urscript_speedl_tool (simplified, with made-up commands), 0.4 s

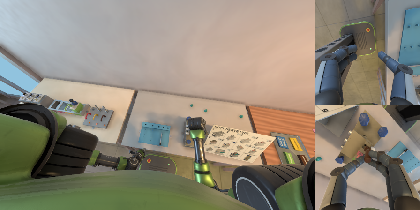R 278 790 249, 0 100 -1, -83 0 -56, 7, tips 0 -14 145, 12 12 146, -12 8 146. L -126 944 72, 0 100 0, 41 0 91, 48, tips 0 34 146, 12 -32 147, -12 -32 146. Base. Camera 1022, 0 86 51, 100 0 0

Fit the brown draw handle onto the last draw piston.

right: speedl(in_tool([0.010, -0.009, 0.029, 0.00, 0.00, 0.00]), a=5)
right: rq_move(255)
right: set_thumb([0.000, 0.000, 0.000])
right: set_index([0.000, 0.000, 0.000])
right: set_middle([0.000, 0.000, 0.000])
left: speedl(in_tool([0.000, 0.000, 0.000, 0.00, 0.00, 0.00]), a=5)
left: rq_move(156)
left: set_thumb([0.000, 0.000, 0.000])
left: set_index([0.000, 0.000, 0.000])
left: set_middle([0.000, 0.000, 0.000])
set_base([0.000, 0.000, 0.000])
